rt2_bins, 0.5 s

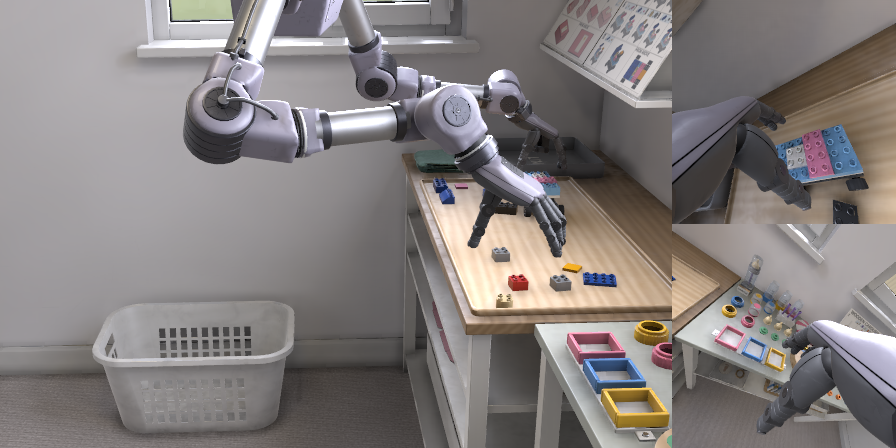R 397 -406 254, 0 0 -100, 100 0 0, 96, tips 15 -12 123, 26 105 124, 5 106 125, -16 106 122, -40 102 103. L 515 506 114, 0 -3 -100, -91 -42 2, 96, tips 15 12 123, 26 -106 124, 5 -106 125, -11 -40 66, -27 -38 59. Base. Camera 307 -1675 732, -13 93 -34, 99 13 -1

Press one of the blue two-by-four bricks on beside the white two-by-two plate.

0 128 128 128 128 128 128 0 128 128 128 128 128 128 128 128 128 128 128 128 128 128 128 94 145 136 129 129 174 44 128 117 129 128 138 129 128 135 128 128 128 128 128 128 128 128 128 128
